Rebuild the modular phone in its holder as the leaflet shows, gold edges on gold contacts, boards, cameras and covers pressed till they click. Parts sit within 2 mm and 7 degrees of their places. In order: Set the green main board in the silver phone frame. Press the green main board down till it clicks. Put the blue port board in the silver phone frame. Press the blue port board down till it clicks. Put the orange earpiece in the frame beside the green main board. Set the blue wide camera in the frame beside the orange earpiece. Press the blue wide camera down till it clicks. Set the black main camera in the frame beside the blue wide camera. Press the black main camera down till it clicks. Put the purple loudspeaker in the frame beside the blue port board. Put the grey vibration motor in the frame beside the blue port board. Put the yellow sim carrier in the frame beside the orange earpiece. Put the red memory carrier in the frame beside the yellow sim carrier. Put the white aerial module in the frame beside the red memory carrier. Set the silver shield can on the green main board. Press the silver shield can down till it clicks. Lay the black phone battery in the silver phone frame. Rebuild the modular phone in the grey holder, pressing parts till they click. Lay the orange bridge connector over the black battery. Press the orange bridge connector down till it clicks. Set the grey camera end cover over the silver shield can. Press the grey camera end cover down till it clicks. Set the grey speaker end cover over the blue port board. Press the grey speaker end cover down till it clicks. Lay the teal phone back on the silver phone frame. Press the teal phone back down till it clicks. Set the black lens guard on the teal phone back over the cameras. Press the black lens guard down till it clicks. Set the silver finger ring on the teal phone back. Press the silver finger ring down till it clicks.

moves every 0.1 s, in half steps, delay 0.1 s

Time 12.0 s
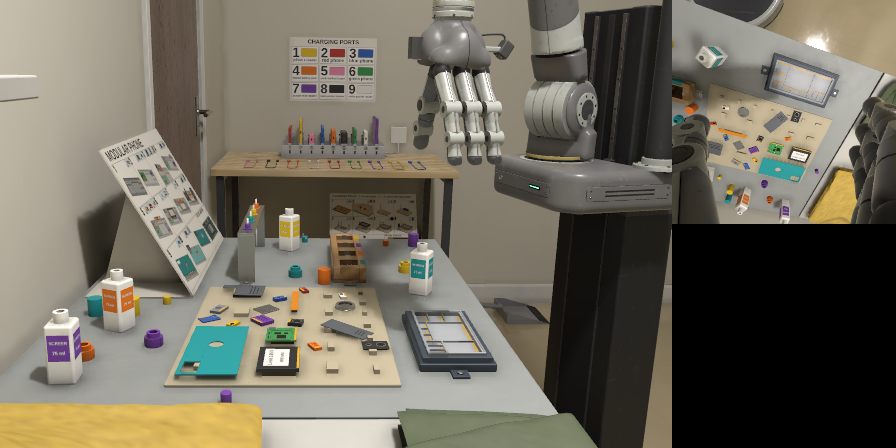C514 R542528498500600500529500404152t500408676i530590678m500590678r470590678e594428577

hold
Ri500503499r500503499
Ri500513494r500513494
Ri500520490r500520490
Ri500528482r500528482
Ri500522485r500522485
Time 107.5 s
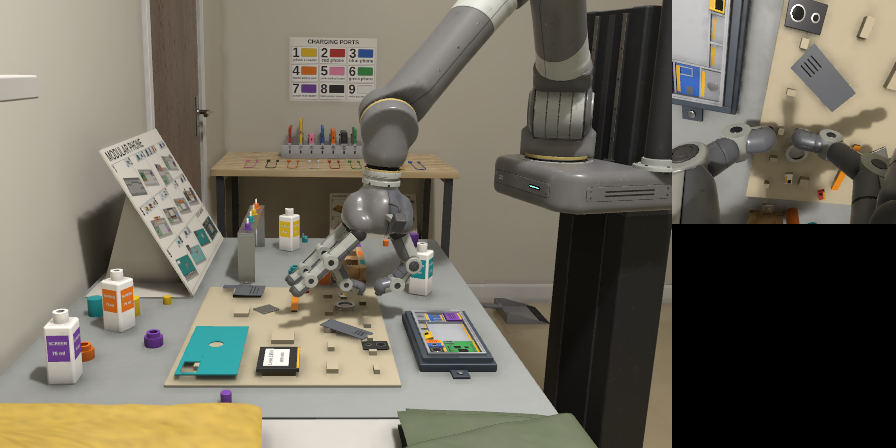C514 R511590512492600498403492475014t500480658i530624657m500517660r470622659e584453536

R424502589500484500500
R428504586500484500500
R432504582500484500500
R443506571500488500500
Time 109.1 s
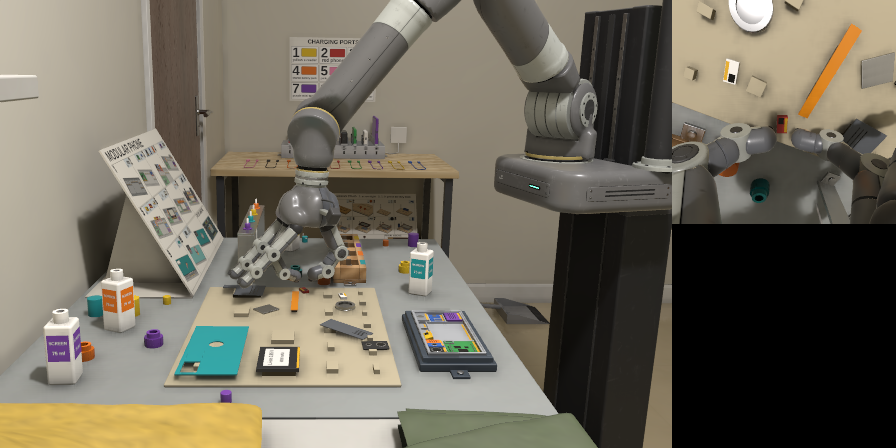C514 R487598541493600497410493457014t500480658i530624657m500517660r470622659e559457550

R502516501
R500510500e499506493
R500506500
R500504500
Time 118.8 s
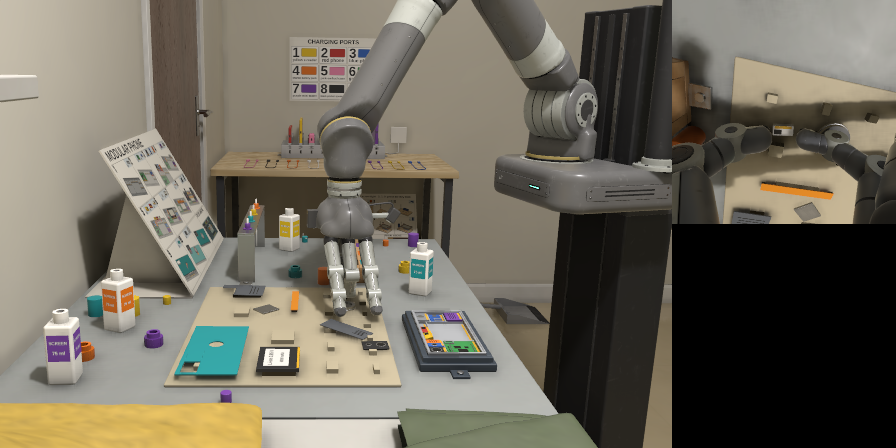C514 R505600534501600499519499402023t500476657i530622660m500522660r470625657e559452559

R500506500
hold
hold
hold
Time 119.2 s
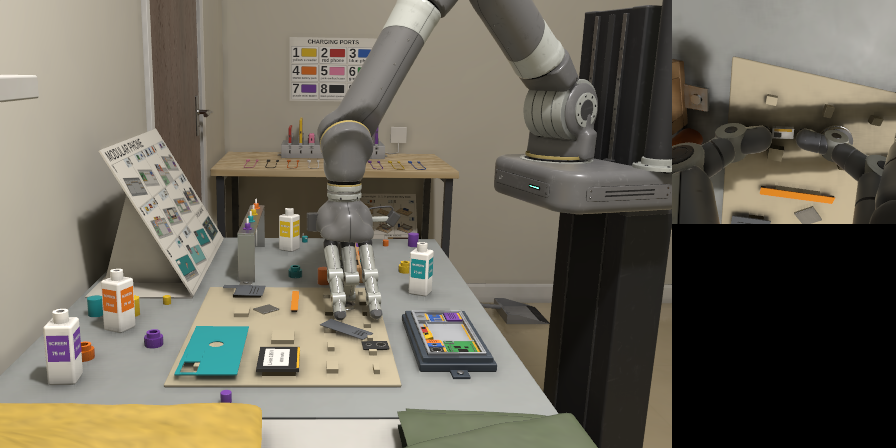C514 R505601534500600499519499402023t500476657i530622660m500522660r470625657e559453559

hold
Rt500506500i500503497m500495500
hold
Rm500495500
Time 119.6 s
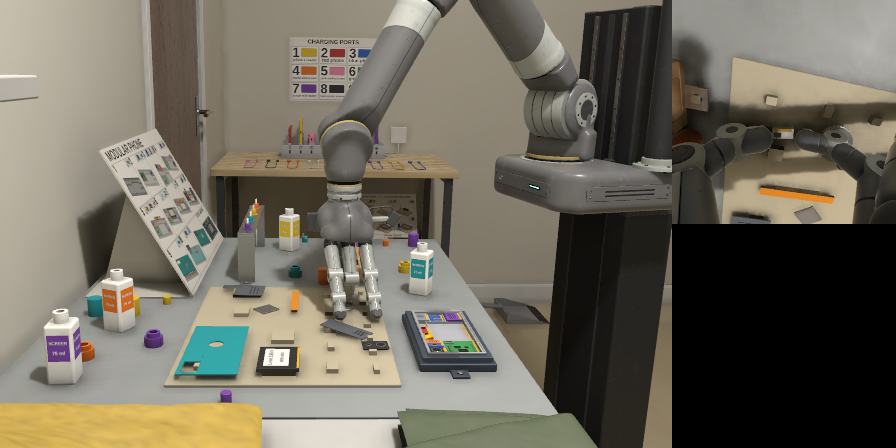C514 R505601534500600499519499402016t500479658i530621660m500519660r470625657e559452559

Rt500504500m500495500
Rt500499500i500503497m500498499r500499501
Ri500502498r500497503
Ri500501499r500495504
R499498502t500501499i500501499m500498499r500495504
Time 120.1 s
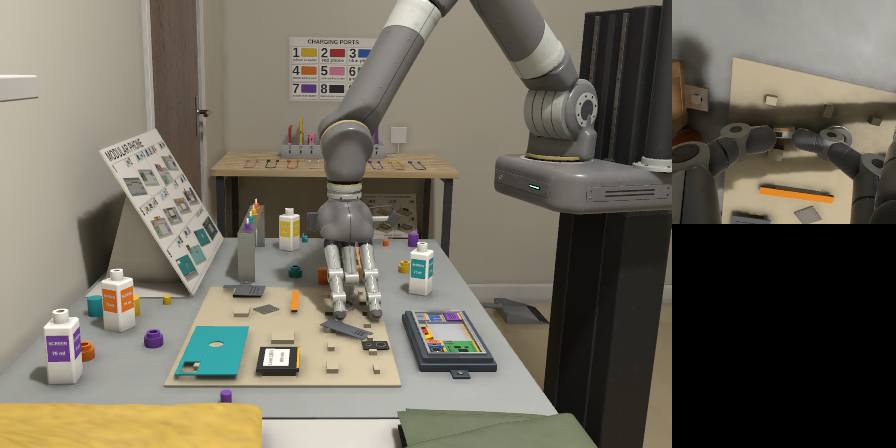C514 R505601534500600499519499402015t500480658i530620661m500518660r470624658e559452559

R499492502
R500486500m500499500r500498501
R500480500r500499501
R500474500
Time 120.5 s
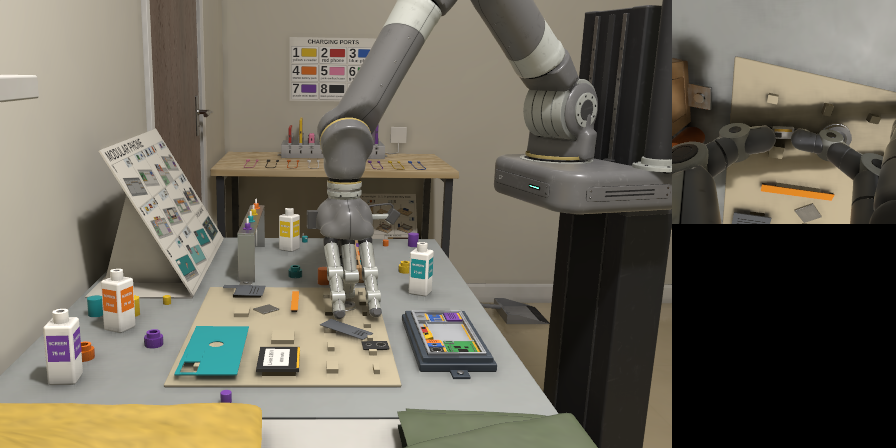C514 R505599534500600499519499402015t500479658i530618663m500517660r470619662e560452559

R500472500
R500484500
hold
R500500500
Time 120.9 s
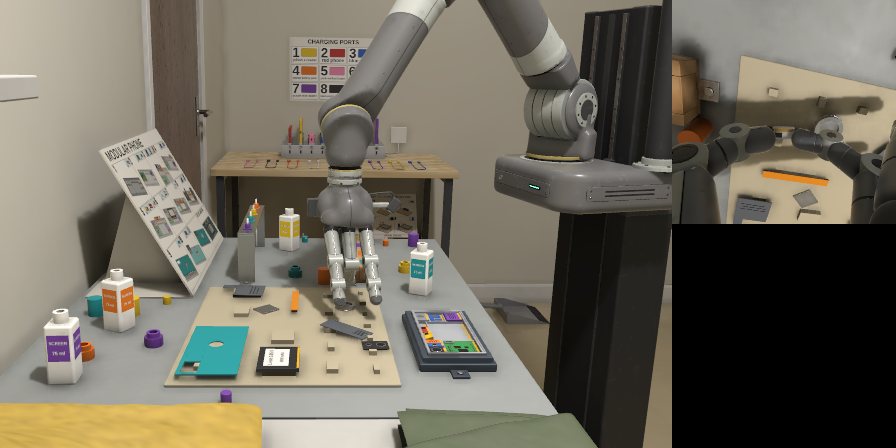C514 R505594534500600499519499402015t500480658i530618663m500517660r470618662e562449560

hold
hold
R503500499
R513496486498502499500
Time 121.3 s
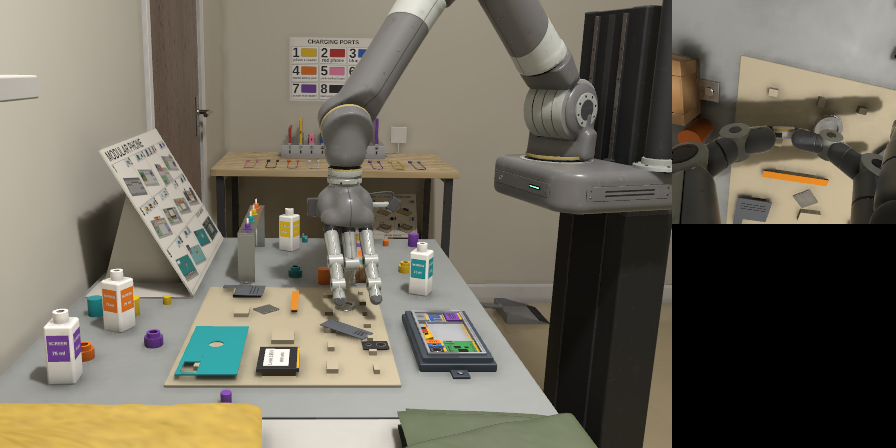C514 R505594534500600499519499402015t500480658i530618663m500517660r470618662e562449560

R524490469498504499500
R543490447498506499500
R559494425498508499500
R568496414498510499500
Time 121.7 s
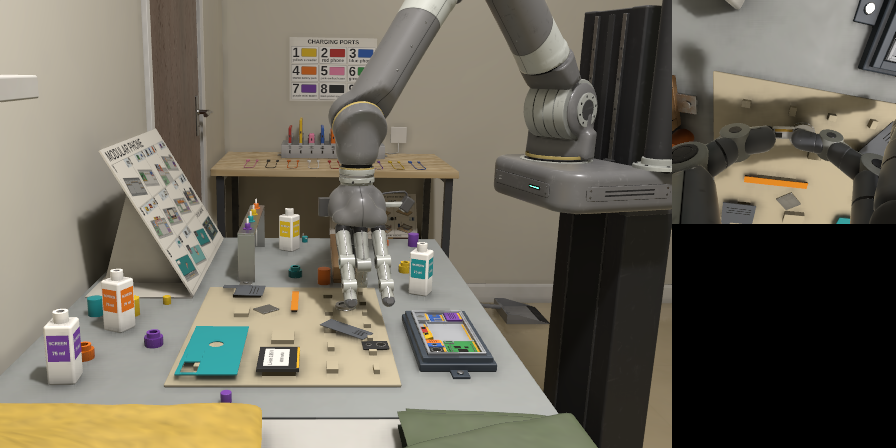C514 R512593525501600497515497401015t500480658i530618663m500517660r470618662e565448558

R571498411497510501500
R569502412497510501500e546502455
R565502417498510499500
R557504429498508499500
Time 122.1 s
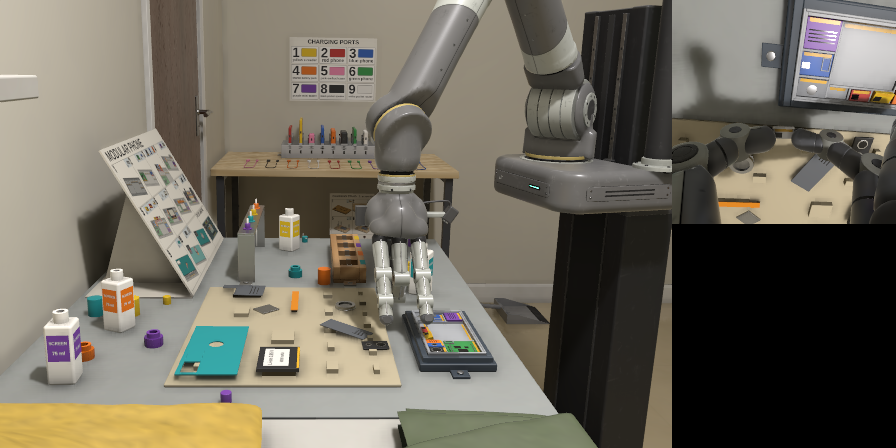C514 R528593503500600496506496400015t500480658i530618663m500517660r470618662e577448547

R546506446496506498500
R530512465496504498500
R515516480498502499500
R506512492
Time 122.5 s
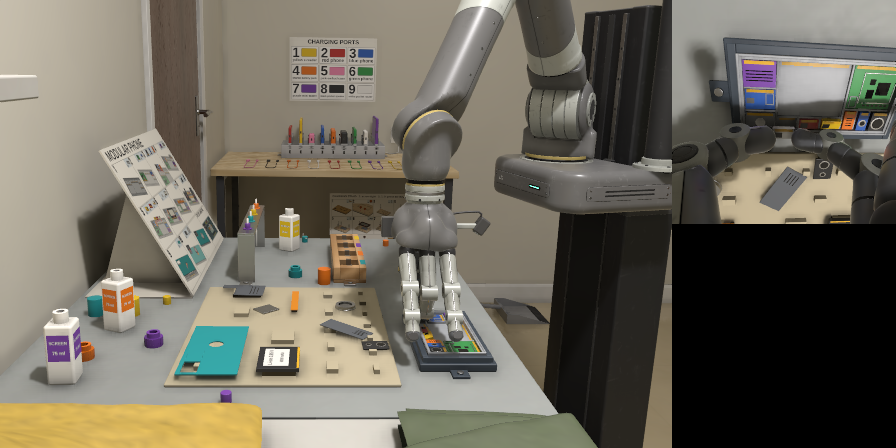C514 R535595494501600495503495400015t500480658i530618663m500517660r470618662e579450542

hold
hold
hold
R500504500
